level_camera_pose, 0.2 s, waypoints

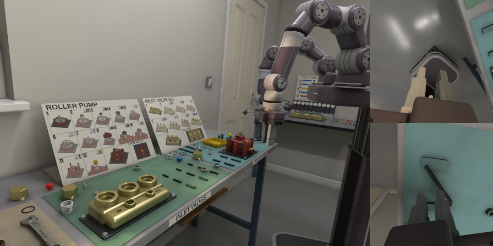R 475 334 1374, -1 100 0, -33 0 -94, 15. L 334 227 832, 0 100 1, -26 -1 96, 19. Base. Camera 378, 1 20 98, 100 -5 0
R619584593499600500467500406015 L583557458500600501474499596019 B500500500

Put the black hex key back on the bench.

R618583592499600500484500401015
